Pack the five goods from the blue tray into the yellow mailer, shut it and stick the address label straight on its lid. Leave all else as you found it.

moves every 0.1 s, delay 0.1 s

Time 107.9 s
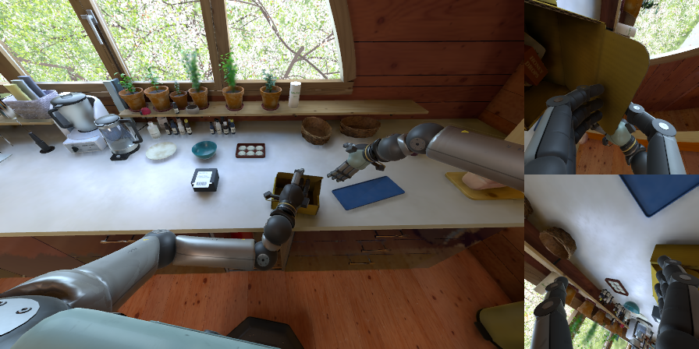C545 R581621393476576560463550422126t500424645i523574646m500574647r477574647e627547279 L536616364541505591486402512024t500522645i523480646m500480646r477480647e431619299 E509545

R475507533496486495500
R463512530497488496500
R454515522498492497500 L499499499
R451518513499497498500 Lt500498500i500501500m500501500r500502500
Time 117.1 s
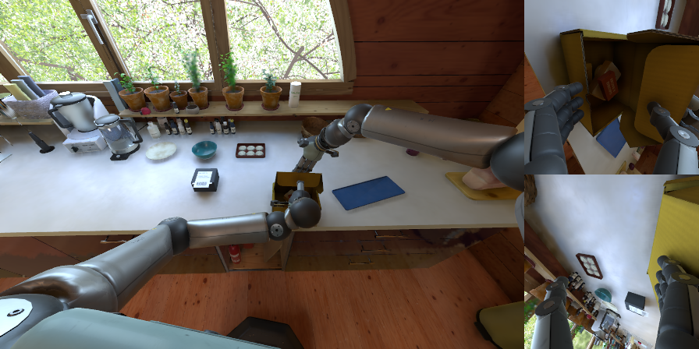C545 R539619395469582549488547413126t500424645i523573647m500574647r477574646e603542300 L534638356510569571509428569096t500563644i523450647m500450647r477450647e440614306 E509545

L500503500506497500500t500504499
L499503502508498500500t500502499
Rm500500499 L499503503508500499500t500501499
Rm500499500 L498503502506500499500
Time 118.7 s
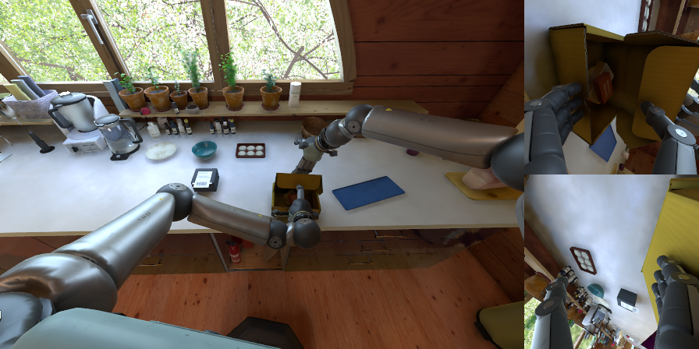C545 R538619394465582546497548412126t500424645i523573647m500571648r477570648e604542300 L535640356509553585505415552087t500552645i523448646m500448647r477450646e443595320 E509545

Rm500505498r500507497 Lt500496500i500505501m500504500
Rr500508497
Rm500506498 Lt500499500m500503500
Ri500511495r500508496 Li500504500m500502500r500502500
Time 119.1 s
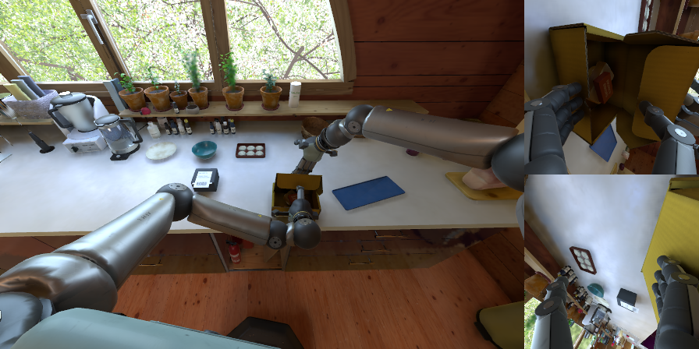C545 R538619394464582546497548412126t500425645i523573647m500572647r477571648e604542299 L535640356509553585505415552084t500550645i523449646m500449646r477451646e443595320 E509545

Ri500511495r500509496 Lt500501500i500503500r500501500
R499503496m500506497 L498499501t500502500m500501500
R499497502r500509496 L498499497
R503490507t500502500i500502498m500501499r500502498 L498499493
R516480511t500505500i500493501m500493501r500494500 L498499489i500504500m500502500r500502500
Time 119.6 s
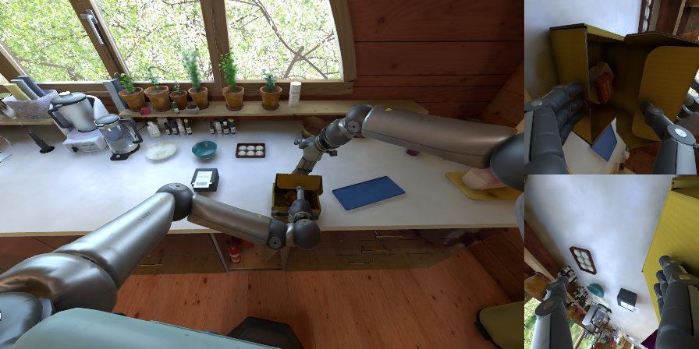C545 R537619394464582545497547412126t500425645i523577645m500576646r477575646e603542300 L535641355509553585505415552084t500551645i523449646m500449646r477451646e443595320 E509545

R532475511t500508500i500485503m500488502r500487502 L498499485t500501500i500498500m500499500r500497500
R544477504t500510500i500485502m500487501r500487501 L497500483t500502500i500496500m500498500r500496500
R550481498t500510500i500486501m500488500r500488501 L496499484t500497500i500503500m500503500r500503500e504494503
R552481497t500508500i500488500m500489500r500488500 L492498485t500493500i500508500m500507500r500508500
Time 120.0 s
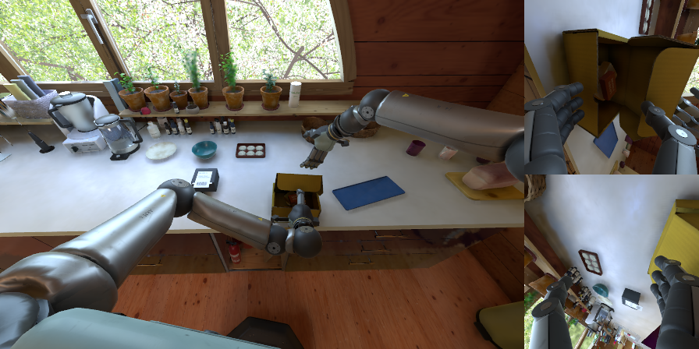C545 R550611398464582545497547412115t500432645i523567647m500566647r477566647e606538297 L534640350509552585505415552087t500554645i523450646m500449646r477450646e445592321 E509545

R552482497i500488500m500489500r500488500 L484497486t500489500i500512500m500511500r500512500
R551482497t500504499i500489500m500489500r500489500 L470495488t500488500i500512500m500511500r500512500
R550482496t500505499i500488500m500489500r500489500 L457493490i500512500m500512500r500512500
R548482496t500507499i500488500m500489500r500489500 L452491490t500494500i500512500m500512500r500512500
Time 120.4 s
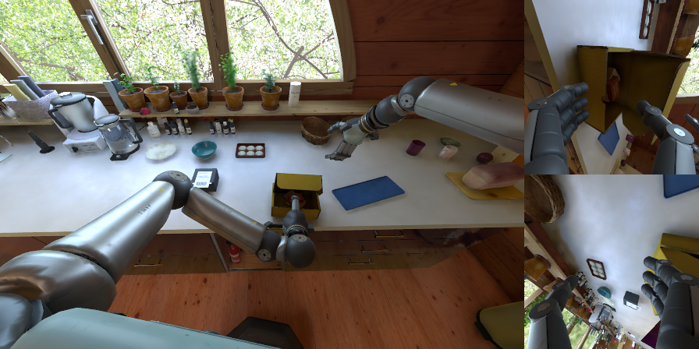C545 R573603397464582545497547412095t500440646i523552647m500552647r477552647e614535290 L526639344509552585505415552069t500545645i523460646m500458646r477460646e441586324 E509545

R546484497t500509500i500488500m500488500r500488500e503491494 L453491491t500494500i500512500m500512500r500512500e468472505
R535487498t500510500i500488500m500488500r500488500 L465493493t500492500i500511500m500512500r500510500e477478503
R522491498t500511500i500488500m500488500r500488500 L478496495t500490500i500505500m500505500r500505500e485488500
R510496498t500511500i500488500m500488500r500488500 L489498497500499500500t500488500i500504500m500505500r500504500e492497499
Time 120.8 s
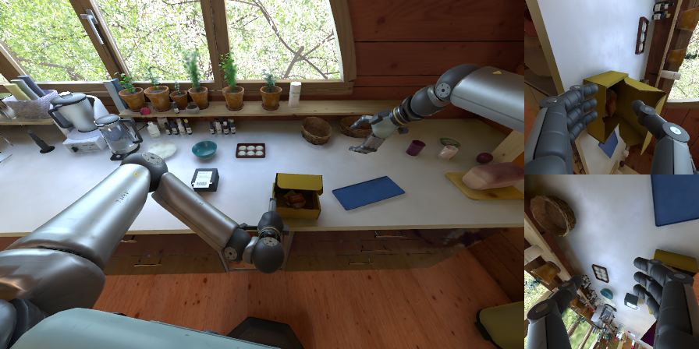C545 R592596396464582545497547412074t500448645i523539647m500539647r477539647e618531286 L508636341509552585505415552049t500538645i523473646m500472646r477473646e429574327 E509545

Rt500511500i500488500m500488500r500488500 Lt500498500i500501500m500501500r500501500e497502499
Rt500510500i500495500m500495500r500495500 Lt500491498i500506499m500507499r500506499
Rt500510500i500495500m500494500r500495500 Lt500498500i500501500m500501500r500501500
Rt500511500i500497500r500497500 Lt500495500m500501500
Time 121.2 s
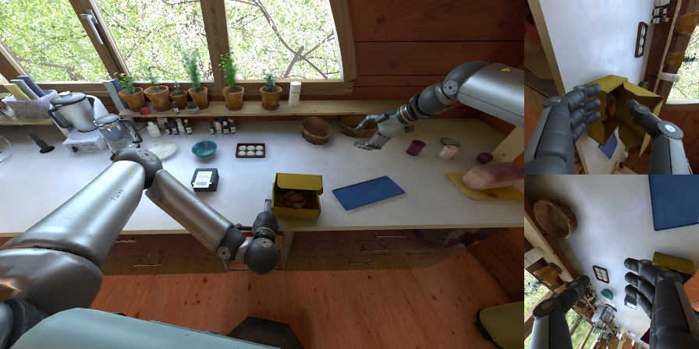C545 R595596396464582545497547412049t500459645i523526647m500527647r477526647e618531286 L506635340508552585505415552036t500530645i523477646m500476646r477477646e427572327 E509545

Rt500512500 Lt500496499i500501500m500502500r500501500
R498499499t500502500 L499501499t500486496i500507498m500507498r500507498
Rt500510497i500494498m500494498r500494498 L499502499t500498500i500499500m500499500r500499500
R498499499t500502500i500499500m500499500r500499500
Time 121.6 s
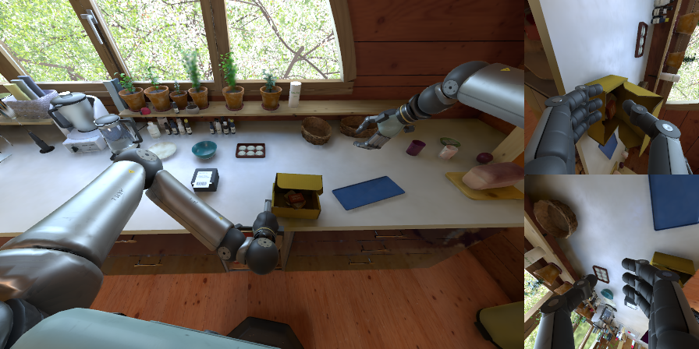C545 R595596396464582545497547412036t500470645i523523647m500523647r477523647e618531286 L506636340508552585505415552026t500524644i523480646m500480646r477480646e427572327 E509545

Rt500505500r500501500
Rt500507499i500498500m500498500r500498500
Rt500501500i500502500m500502500r500502500
R498500497500501501500t500502500i500500499m500500499r500499500 L499499499500500498500
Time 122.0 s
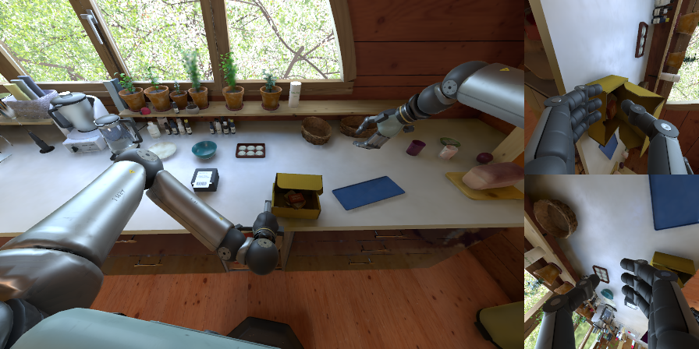C545 R595596396464582545497547412029t500474645i523521646m500521647r477522646e618531286 L506636340508552585505415552028t500524644i523478646m500477646r477478646e427572327 E509545

R496503494501503502500t500499500i500502500m500502500r500502500 L498499500500499495500
R493507488502506505500 L498498502500498491500
R489510482503510508500t500500501 L498497503501497487500e494488502
R487512478504512510500 L498497503501496484500e495486501
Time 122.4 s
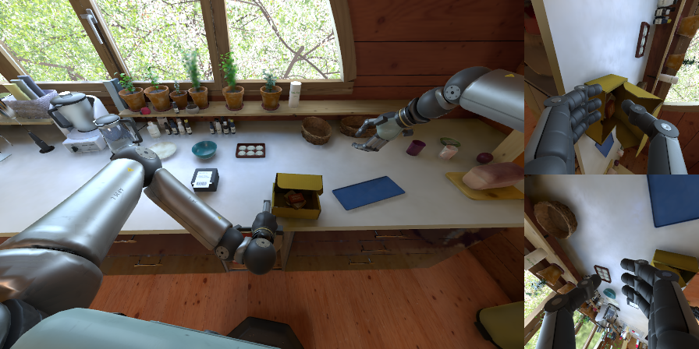C545 R593597394463580548491548413029t500476644i523522646m500522646r477522646e622533282 L506636341511551585498415552029t500524644i523477646m500477646r477477646e427570327 E509545

R486513477504513511500 L497497503501496482500e496482502
R486513477504513511500 L497498504500496482500
R485514477504513511500 L497498504500496482500e503479503
R485514477504513512500 L497498504500496482500e509476503
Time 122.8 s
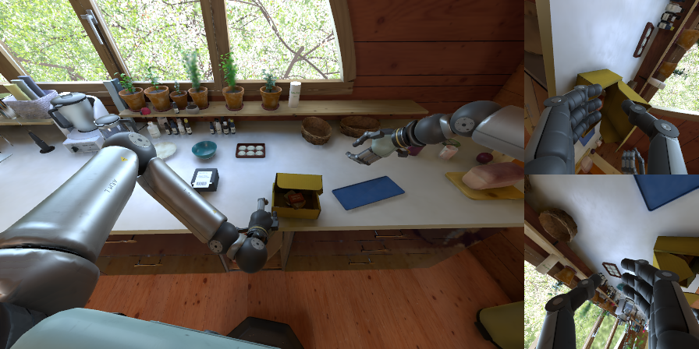C545 R588603385462571559467549420029t500476645i523522646m500522646r477523646e634542269 L505635343519546587473417550029t500524644i523477646m500477646r477477646e427561329 E509545

R485514477505512513500 L497498504499497481500e514471504
R486514476504511513500 L497498504498497481500e518471503
R486514476504511514500 L497497504498497482500e521473501
R485514477504511514500 L496497504498497482500e520478499
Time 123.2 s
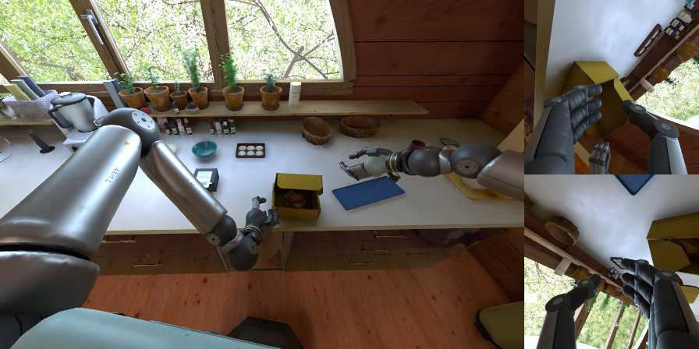C545 R582610375462560571443545431029t500476645i523522646m500522646r477523646e640551257 L505634346527540588450428548029t500524644i523477646m500477646r477477646e434548330 E509545

R485515477504510514500 L496498505498497481500e520485499
R485515477505510514500 L496498505497497481500e518491499
R485515477505510514500 L496497505497497481500e519495499
R484515477504509515500 L496498505497497482500e519500499
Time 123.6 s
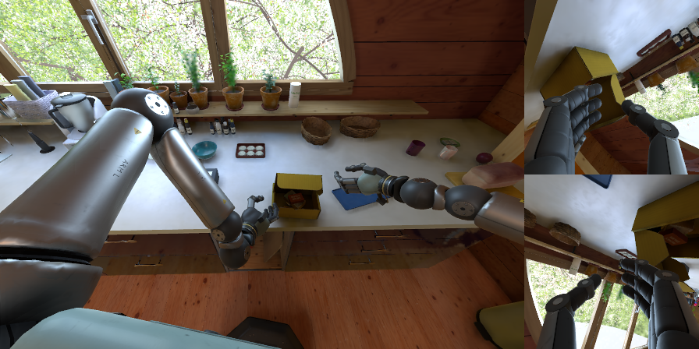C545 R576616366463547580425535445029t500476645i523522646m500522646r477523646e643558248 L504633348535534587431446548029t500524644i523477646m500477646r477477646e445540330 E509545

R485514478504508515500 L497497505497498482500e517505499
R485515478505507515500 L497497505497498481500e514509500
R485515477505507516500 L497497505496499481500e510514501
R485514478505507515500 L497497505496499482500e504517501
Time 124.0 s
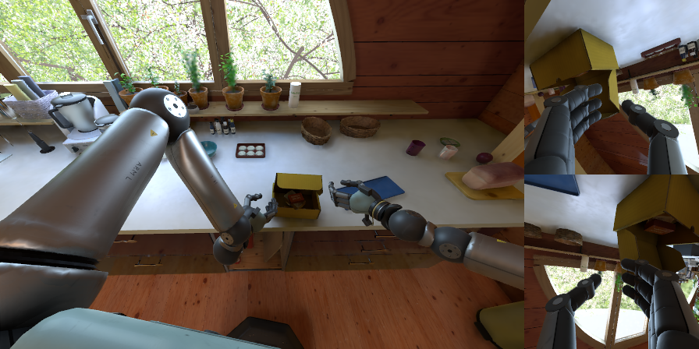C545 R570623357465534587412520457029t500476645i523522646m500522646r477523646e643565244 L503632350542527587418470549029t500524644i523477646m500477646r477477646e453541329 E509545

R486513479505507515500 L497498505497499482500e500518502
R489510483504506512500 L497498504498499485500e499514500
R492507488503504508500 L498499502498499490500e499509500
R495503493502502505500 L499499500499499494500
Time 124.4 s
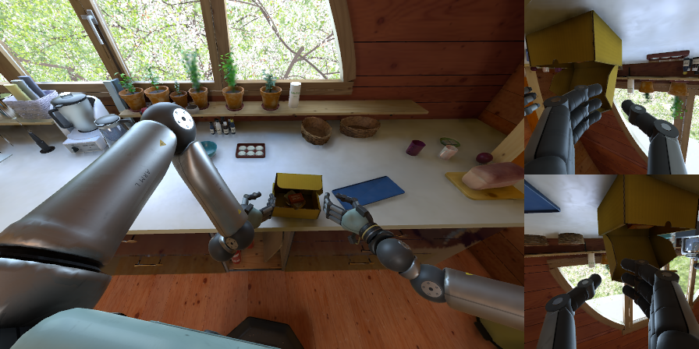C545 R564629348468522592406502466029t500476645i523522646m500522646r477523646e641574245 L503631352548520585414494550029t500524644i523477646m500477646r477477646e453547330 E509545

R497501497501501502500 L499499499
hold
hold
hold
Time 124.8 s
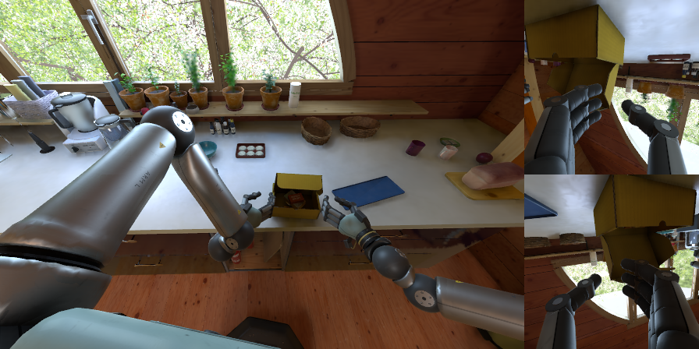C545 R563630346469519593405499469029t500476645i523522646m500522646r477523646e640577246 L503631353548519586413499549029t500524644i523477646m500477646r477477646e452549330 E509545

hold
R498499504 L503500502500498501500
R497500510 L508500506500494501500
R495502517 L515501510501489502500
R493503523t500503499i500499500m500499500r500499500 L518501516501486503500t500499500i500501500m500501500r500501500
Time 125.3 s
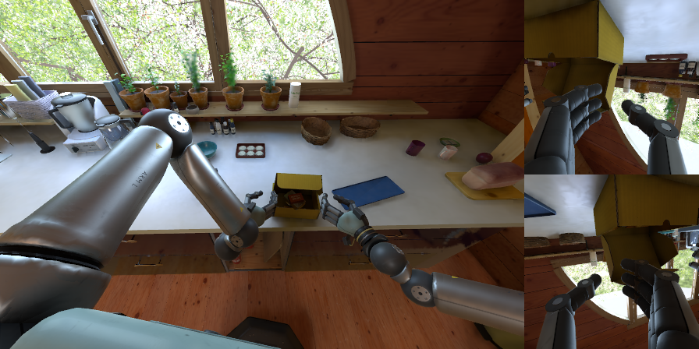C545 R563630350469519593405499468029t500476645i523522646m500522646r477523646e640578248 L505631355542519589410497543029t500524644i523477646m500477646r477477646e450550331 E509545

R491504526500500500500i500501500m500500501r500500501 L515502520501488502500t500500501i500499500m500499500r500499500
R492503525t500506498i500498500m500498500r500498500 L511503521501492501500t500496499i500501500m500501500r500501500
R493503520t500501500r500498500 L509502518t500499500
R495502515t500503499i500499500e493501516 L506502514i500499500m500500501r500499500
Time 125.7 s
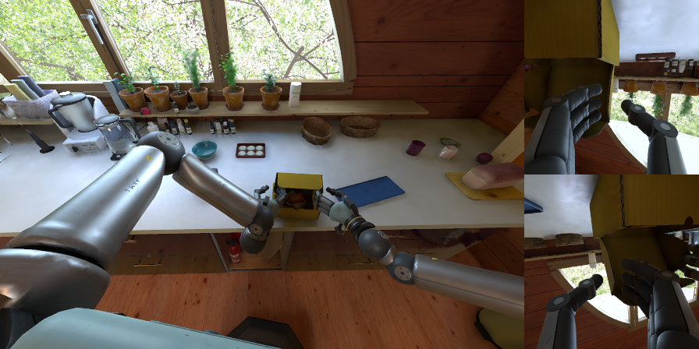C545 R560632361469518593405499468025t500479644i523522646m500522647r477522647e637581255 L511632364526519595404494528028t500523645i523477646m500477646r477478646e443563330 E509545

R496501507t500507498i500497499m500496499r500496499 L502500508t500495499i500502500m500502500r500502500
Rt500499500i500501500m500501500r500499500 Lt500500501i500500501m500501500r500500501
Rt500498501i500499501m500500501 Lt500500501
Rt500498502i500500501m500499501r500500501 Lt500496499i500502499m500503499r500502499
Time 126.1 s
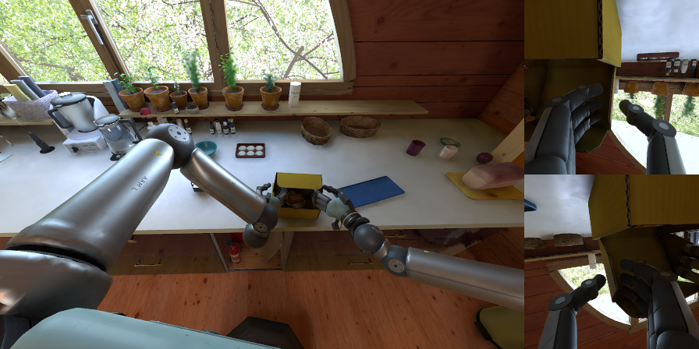C545 R559633364469518593405499468020t500482643i523520646m500520646r477520646e634581259 L512633367527519594404494528024t500521644i523478647m500478646r477478647e449558330 E509545

Rt500502501i500496500m500496500r500496500 Lt500499500i500502500m500501500r500502500
Rt500504501i500495500m500494500r500495500 Lt500496500i500505500m500504500r500505500
Rt500505500i500495500m500494500r500495500 Lt500496501
Rt500505500i500496500m500495500r500495500 Li500505500m500504500r500505500
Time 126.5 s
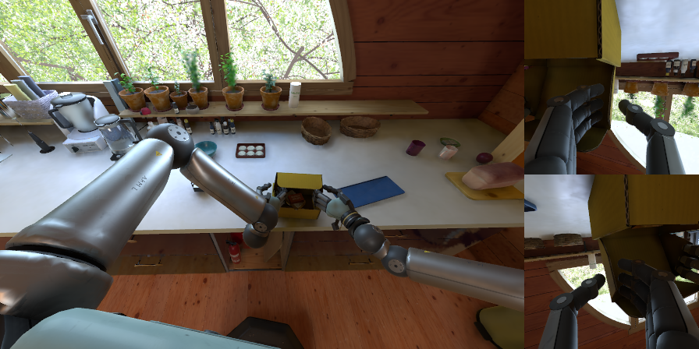C545 R559633364469518593405499468016t500482645i523517646m500516647r477517647e634581259 L512633367527519594404494528020t500519645i523481647m500481646r477481647e449558330 E509545

Rt500505500i500495500m500494500r500495500 Lt500495500i500505500m500504500r500505500
Rt500505500i500495500m500494500r500495500 Lt500495500i500505500m500504500r500505500
Rt500505500i500495500m500494500r500495500 Lt500494500i500505500m500504500r500505500
Rt500505500i500495500m500494500r500495500 Lt500495500i500505500m500504500r500505500
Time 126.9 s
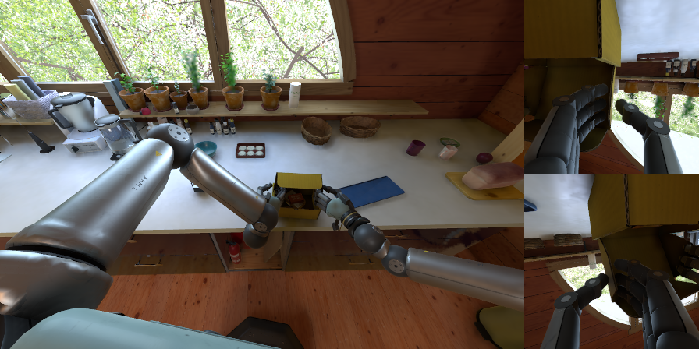C545 R559633364469518593405499468005t500487645i523512647m500510647r477511647e635581259 L512633367527519594404494528011t500514645i523486647m500485646r477486647e449558330 E509545

Rt500505500i500495500m500495500r500495500 Lt500495500i500505500m500504500r500505500
Rt500500499i500495500r500495500 Lt500495500i500505500m500504500r500505500
Rt500502499i500499500r500499500 Lt500495500i500505500m500504500r500505500
Rt500507497i500499499m500495498r500497498 Lt500499500i500500499m500504501r500505500
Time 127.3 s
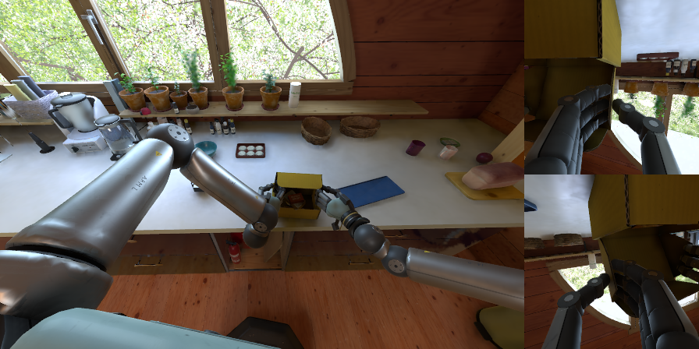C545 R559633364469518593405499468000t500489646i523507647m500507648r477507647e635581259 L512633367527519594404494528002t500509645i523490647m500490646r477491647e449558330 E509545

Rt500512495i500497498m500494497r500496497 Li500500499m500504500r500501499
Rt500515493i500495497m500492496r500494497 Lt500497499i500503499m500501500r500502499
Lt500492497i500506499m500502499r500504498
Rt500513494r500493497 Lt500487495i500508498m500504498r500507498
Lt500485493i500509497m500506497r500509497
L499499499500499500500
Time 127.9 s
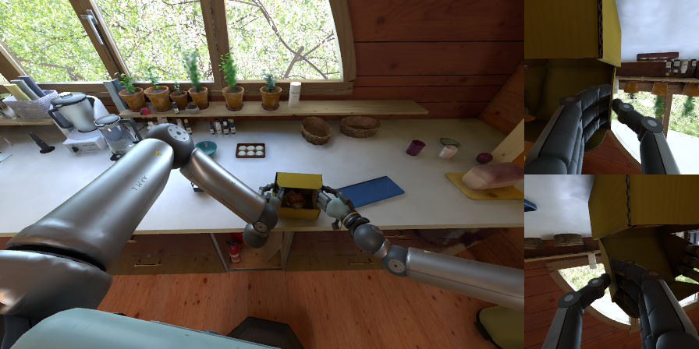C545 R559633364469518593405499468000t500491645i523507646m500506647r477507646e634581259 L512633367527519594404494528000t500508646i523491647m500492647r477493647e449558330 E509545

R498499500499501501500 L501499499499498499500
R497498500499503502500 L503498499498496498500
R495497500498506504500 L507497498497492495500
R493497501497508505500 L508497499497490493500
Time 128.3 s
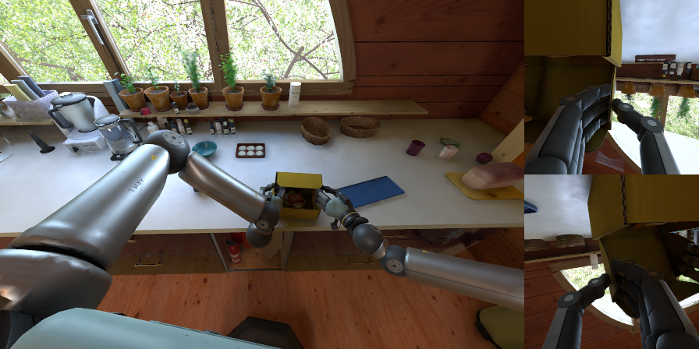C545 R558633364472519594404496472000t500491645i523507646m500506647r477507646e634581260 L513632368522521595403497523000t500508646i523492647m500492646r477493647e446562330 E509545

R493499499500507505500 L505499498500491493500
R494504497504505504500 L504503495503493495500
R496510495508503502500 L502510494507496496500
R497514496510501501500 L501514495510499498500
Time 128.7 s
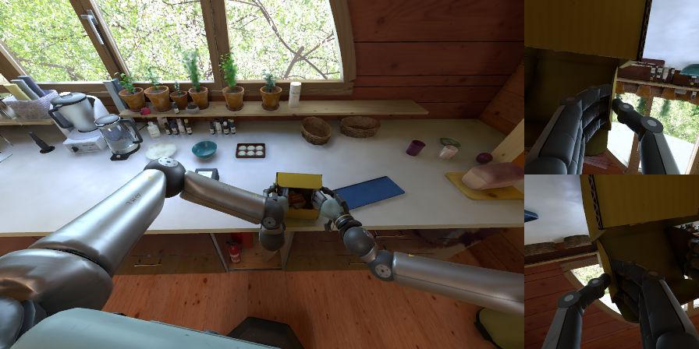C545 R557633364479515597402490480000t500491645i523507646m500506647r477507646e631587262 L515633367511518598401506510000t500508646i523492647m500492646r477493647e441579327 E509545

R499513502509500500500 L500513502509501499500
R500510509506500500500 L500510510506501499500
R499507512503500500500 L500506513503500499500i500510495r500506497
R499504511 L499504511501500499500
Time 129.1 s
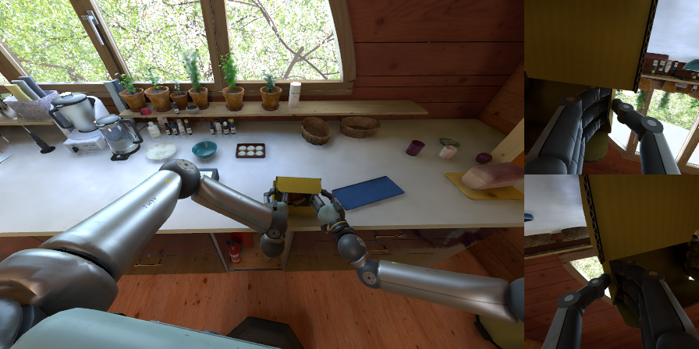C545 R557638366480503598402492480000t500491645i523507646m500506647r477507646e626595264 L516638369511505599401506511000t500508645i523491648m500492646r477494647e449580327 E509545

R499502506500500500500 L499502506
L499501502499501500500
hold
hold
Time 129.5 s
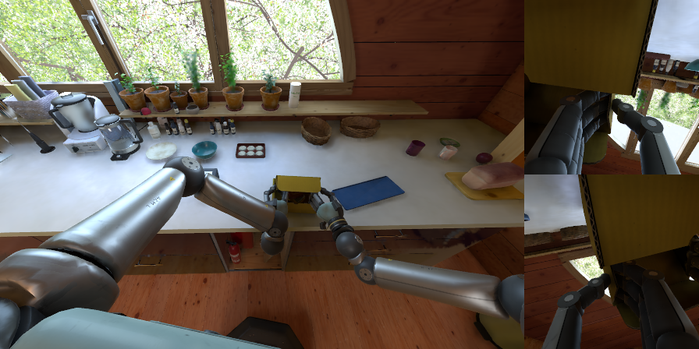C545 R557638368480502598402493480000t500491645i523507646m500506647r477507646e624596265 L516638371512504599401506511000t500507645i523492648m500492646r477493646e452578327 E509545

Lt500490495i500508496m500504498r500505498
Lt500497499i500503499m500501500r500502500
Rm500491496 Lt500501500i500499500m500499500r500499500
hold
L499500500t500501500i500499500m500499500r500499500
Li500499500m500499500r500499500
Lt500502500i500497500m500497500r500497500
Lt500507499i500494499m500493500r500493500
Lt500510498i500494499m500492500r500492500
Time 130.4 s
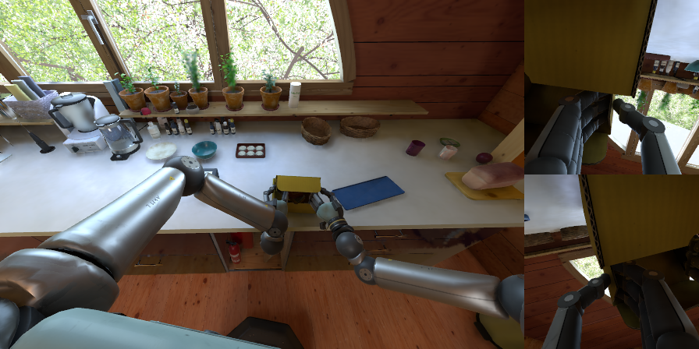C545 R557638368480502598402493480000t500491645i523507646m500506647r477507646e624596265 L516639371512505599401506512003t500510646i523490648m500490647r477491647e452577327 E509545

Lt500510498m500495500r500495500
Lm500498500
Lt500503500
L499499498t500498501
